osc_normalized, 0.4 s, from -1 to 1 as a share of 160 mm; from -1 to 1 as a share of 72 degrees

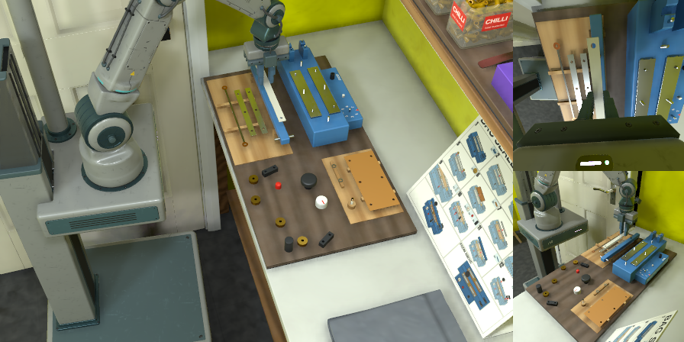R 482 200 125, -1 0 -100, 100 10 -1, 17. Camera 217 -1179 1383, 11 64 -76, 98 -17 0

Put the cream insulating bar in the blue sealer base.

[0.555, 0.006, 0.139, 0.000, 0.000, 0.000, 0.99]
